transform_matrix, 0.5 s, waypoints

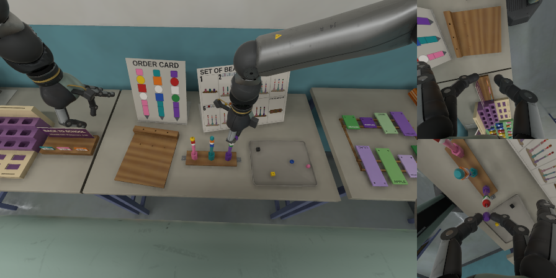R 472 -82 213, -1 -2 -100, 85 -53 0, 12, tips 0 -16 145, 23 91 138, 0 14 146, -23 95 136. L 446 377 334, 0 -1 -100, -95 30 0, 27, tips 0 23 144, 23 -100 131, 0 -22 146, -23 -102 129. Base. Head 2 59. Camera 123 4 765, 52 2 -86, 4 -100 0
right matrix: 0.530 0.848 -0.012 0.472 0.848 -0.530 -0.025 -0.082 -0.028 0.003 -1.000 0.213; gripper: 0.012; thumb: 0.000 -0.016 0.145; index: 0.023 0.091 0.138; middle: 0.000 0.014 0.146; ring: -0.023 0.095 0.136
left matrix: -0.298 -0.954 0.002 0.446 -0.954 0.298 -0.008 0.377 0.007 -0.004 -1.000 0.334; gripper: 0.027; thumb: 0.000 0.023 0.144; index: 0.023 -0.100 0.131; middle: 0.000 -0.022 0.146; ring: -0.023 -0.102 0.129
base: 0.000 0.000 0.000
head: 0.035 1.023

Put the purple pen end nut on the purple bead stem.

right matrix: 0.539 0.842 -0.010 0.477 0.842 -0.539 -0.020 -0.076 -0.022 0.003 -1.000 0.209; gripper: 0.000; thumb: 0.000 -0.013 0.145; index: 0.023 0.092 0.138; middle: 0.000 0.010 0.145; ring: -0.023 0.097 0.135
left matrix: -0.298 -0.955 0.003 0.446 -0.954 0.298 -0.020 0.377 0.018 -0.009 -1.000 0.334; index: 0.023 -0.103 0.129
